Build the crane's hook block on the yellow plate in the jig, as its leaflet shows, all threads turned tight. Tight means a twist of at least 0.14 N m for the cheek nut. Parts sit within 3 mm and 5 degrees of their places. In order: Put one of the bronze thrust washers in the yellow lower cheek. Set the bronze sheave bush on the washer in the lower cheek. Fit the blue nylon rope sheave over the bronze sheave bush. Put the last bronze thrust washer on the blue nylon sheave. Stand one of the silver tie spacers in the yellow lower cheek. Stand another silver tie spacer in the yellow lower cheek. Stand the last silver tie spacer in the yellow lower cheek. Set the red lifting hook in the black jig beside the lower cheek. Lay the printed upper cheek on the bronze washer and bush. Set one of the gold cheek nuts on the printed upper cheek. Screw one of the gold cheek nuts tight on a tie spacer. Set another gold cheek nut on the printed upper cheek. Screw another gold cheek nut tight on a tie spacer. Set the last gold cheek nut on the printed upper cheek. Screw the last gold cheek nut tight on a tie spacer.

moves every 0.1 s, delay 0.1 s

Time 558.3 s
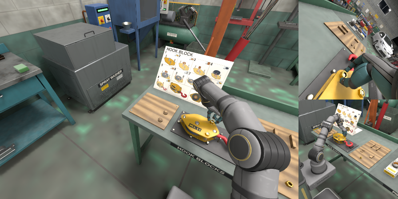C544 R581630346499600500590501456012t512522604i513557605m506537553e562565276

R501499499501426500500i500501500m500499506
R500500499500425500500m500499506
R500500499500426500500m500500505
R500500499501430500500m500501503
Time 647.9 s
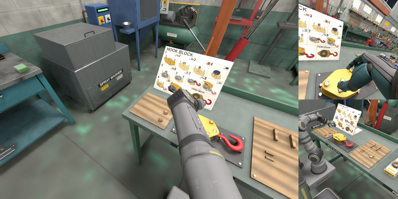C544 R549606344499591541597491524025t512513604i513566605m505536562e525554239

hold
hold
hold
hold
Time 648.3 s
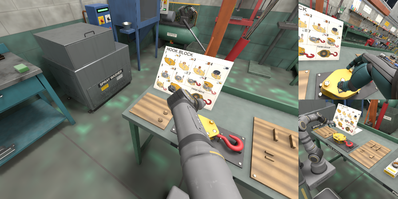C544 R549606344499591541597491524025t512513604i513566605m505536562e525554239

done
